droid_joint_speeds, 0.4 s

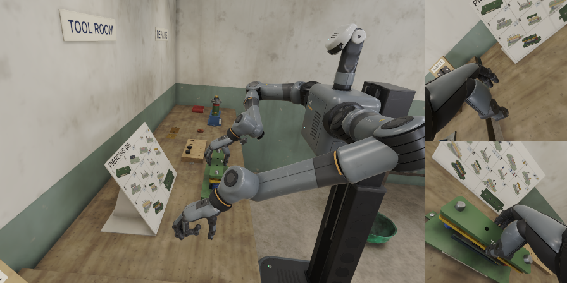R joints 73 50 -91 127 33 -80 98, 495 -25 121, 0 -8 -100, 100 5 -1, 49, tips 17 13 124, 26 79 125, 6 79 125, -15 79 121. L joints 30 104 -62 120 46 -28 62, 521 420 113, 0 0 -100, -100 -4 0, 65, tips 17 -6 123, 27 -87 125, 6 -87 125, -13 -40 66. Torso joints 689. Base. Camera 451 976 633, 7 -92 -38, -99 -10 6

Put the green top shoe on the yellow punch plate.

[-0.02, -0.01, -0.01, -0.03, -0.01, 0.02, -0.01, 0.46, -0.012, -0.113, 0.036, 0.004, 0.065, 0.015, 0.000, 0.039, 0.010, -0.001, 0.018, 0.003, 0.01, -0.01, 0.00, -0.01, 0.01, -0.01, -0.01, 0.32, 0.000, 0.000, 0.000, 0.000, 0.000, 0.000, 0.000, 0.000, 0.000, 0.000, 0.000, 0.000, 0.000, 0.000, 0.000, 0.000]
